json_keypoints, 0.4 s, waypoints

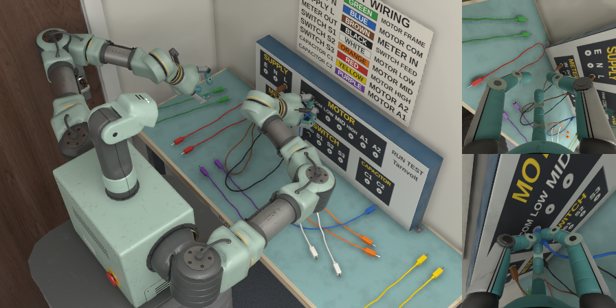R 662 103 195, 82 -1 -57, -57 0 -82, 2, tips 0 -3 141, 11 5 144, -11 4 144. L 484 370 200, 65 5 -76, 76 6 65, 30, tips 0 23 147, 20 -11 146, -20 -11 146. Base. Camera -261 -752 1411, 40 54 -75, 78 -62 -3
{"right": {"points": [563.2, 103.3, 263.0, 668.3, 102.6, 204.1, 655.8, 102.7, 185.9], "thumb": [0.0, -3.3, 141.2], "index": [11.1, 5.0, 144.4], "middle": [-10.9, 4.3, 144.3]}, "left": {"points": [406.9, 363.4, 291.8, 503.1, 371.5, 216.4, 465.4, 368.3, 184.3], "thumb": [0.0, 22.8, 146.5], "index": [19.6, -11.3, 146.0], "middle": [-19.9, -11.4, 146.4]}, "base": [0.0, 0.0, 0.000]}

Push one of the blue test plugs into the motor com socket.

{"right": {"points": [572.8, 102.0, 261.6, 685.4, 100.9, 213.7, 658.7, 101.0, 174.5], "thumb": [0.0, 13.7, 127.3], "index": [-22.9, -13.1, 114.4], "middle": [22.1, -12.7, 114.3]}, "left": {"points": [409.2, 363.8, 290.8, 505.3, 371.9, 215.2, 467.4, 368.6, 183.0], "thumb": [0.0, 22.5, 146.3], "index": [19.8, -11.6, 146.1], "middle": [-19.9, -11.1, 146.3]}, "base": [0.2, 0.0, 0.000]}
